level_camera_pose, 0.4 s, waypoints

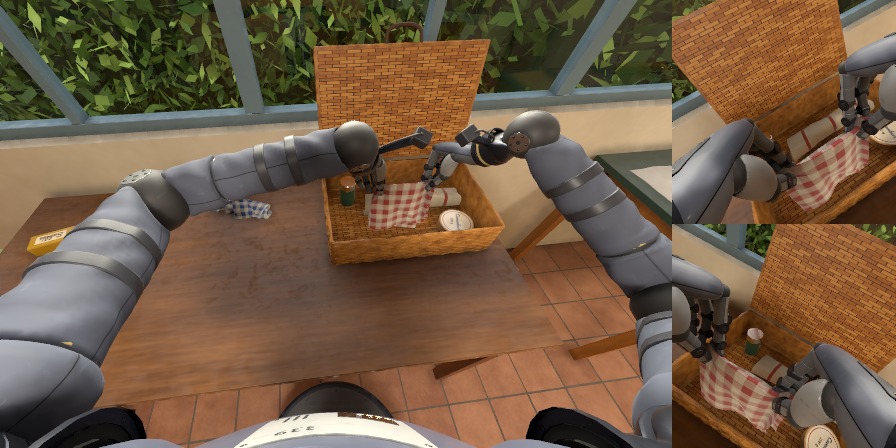R 216 416 448, -28 96 -7, -25 0 97, 0, tips 14 38 124, 21 51 126, 4 53 125, -12 46 121, -27 69 109. L 103 416 435, 30 96 -1, -2 0 -100, 0, tips 14 -37 125, 21 -51 126, 4 -54 125, -12 -47 121, -27 -49 109. Base. Head 0 52. Camera 694, 0 79 62, 100 0 0
R554604362472596493475500597000t500500500i500500500m500500500r500500500l500500500 L526604359530596499498500400000t500500500i500500500m500500500r500500500l500500500 B500500500 E500500

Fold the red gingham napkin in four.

R554606362t503518494i499487495m501497499l499501500 L526606359530596499498500400000t502488496i499508497m500502499 E499500
